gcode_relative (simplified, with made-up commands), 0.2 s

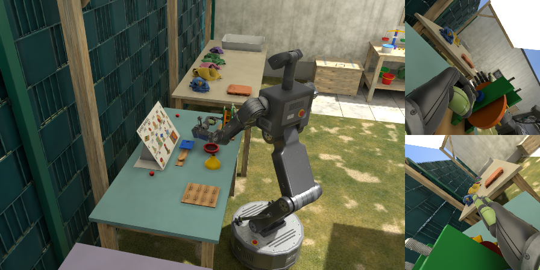R 587 0 130, 84 54 -1, 54 -84 0, 29, tips 56 104 74, 27 143 97, 4 153 102, -17 145 97, -40 123 85. L 529 80 112, -32 -95 4, -95 32 -6, 0, tips 21 -44 80, 19 -40 121, 6 -44 75, -10 -40 67, -22 -38 60. Base. Camera -1195 1392 1282, 71 -48 -52, -55 -84 2

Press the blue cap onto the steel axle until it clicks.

T1 G91 G1 X0.0 Y0.0 Z0.0 A0.0 B0.0 C0.0 S29.2
T2 G91 G1 X0.5 Y0.0 Z0.2
T2 M100 (index) 0.6 1.4 0.4
